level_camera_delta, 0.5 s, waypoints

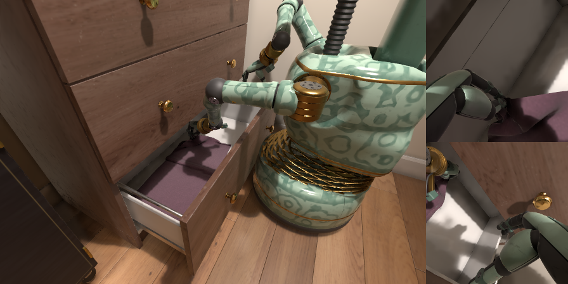R 169 311 780, 21 96 17, -78 6 62, 81, tips 13 -10 103, 18 89 104, 3 90 105. L -95 546 760, -28 95 16, 66 31 -68, 0, tips 17 -44 101, 19 -51 107, 4 -34 99. Camera 705, 0 61 79, 100 0 0

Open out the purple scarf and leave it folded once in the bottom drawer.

R499501500t500500500 L486527551505501506500t501477484i497530484m501501499
